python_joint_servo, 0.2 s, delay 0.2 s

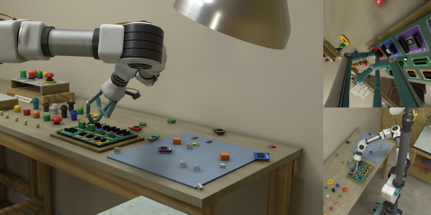R joints 98 60 -111 107 -60 47 6, 491 -74 32, 1 62 -79, -92 -31 -26, 33, tips 0 -14 199, -38 -22 123, -9 7 199. Torso joints 282. Base. Camera -448 -1244 418, 72 66 -22, 67 -74 2
arm.servo_j([1.717, 1.052, -1.944, 1.872, -1.052, 0.813, 0.101])
arm.gripper.move(0.033)
arm.move_thumb(0.000, -0.014, 0.199)
arm.move_index(-0.038, -0.022, 0.123)
arm.move_middle(-0.009, 0.007, 0.199)
torso.move(0.282)
base.move(0.000, 0.000, 0.000)

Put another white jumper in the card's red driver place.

arm.servo_j([1.711, 1.057, -1.945, 1.875, -1.056, 0.806, 0.096])
arm.gripper.move(0.019)
arm.move_thumb(0.000, -0.007, 0.198)
arm.move_middle(-0.004, -0.002, 0.196)
